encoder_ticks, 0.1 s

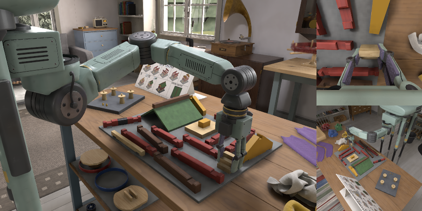R joints -22 105 94 111 77 81 -90, 613 -257 835, 0 0 -100, 4 -100 0, 43. Torso joints 619. Base. Camera 65 -613 1253, 58 73 -37, 78 -62 0
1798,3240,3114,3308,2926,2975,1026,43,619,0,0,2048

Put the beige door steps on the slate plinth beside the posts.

1797,3245,3108,3307,2921,2979,1027,32,619,0,0,2048
